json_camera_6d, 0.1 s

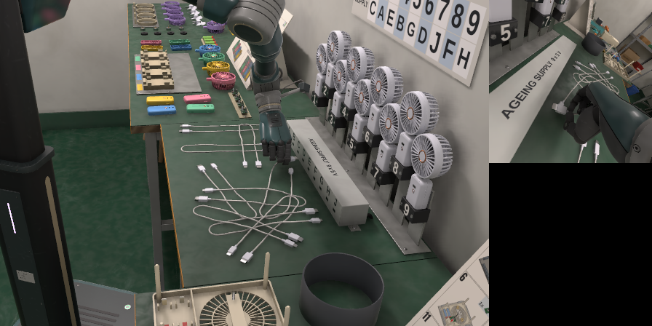R 100 1 1290, 7 87 48, 17 47 -87, 0, tips 18 38 107, 19 52 108, 6 43 70, -10 41 62, -21 40 56. Base. Camera 1470, 4 -86 -51
{"arm": {"position": [0.100, 0.001, 1.290], "rotation": [0.983, -0.142, 0.119, 0.173, 0.467, -0.867], "gripper": 0.000, "thumb": [0.018, 0.038, 0.107], "index": [0.019, 0.052, 0.108], "middle": [0.006, 0.043, 0.070], "ring": [-0.010, 0.041, 0.062], "little": [-0.021, 0.040, 0.056]}, "base": [0.000, 0.000, 0.000]}

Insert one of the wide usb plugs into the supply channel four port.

{"arm": {"position": [0.107, 0.005, 1.301], "rotation": [0.995, -0.093, 0.039, 0.078, 0.469, -0.880], "gripper": 0.000, "thumb": [0.018, 0.042, 0.105], "index": [0.020, 0.048, 0.106], "middle": [0.006, 0.043, 0.070], "ring": [-0.010, 0.041, 0.062], "little": [-0.021, 0.040, 0.056]}, "base": [0.000, 0.000, 0.000]}
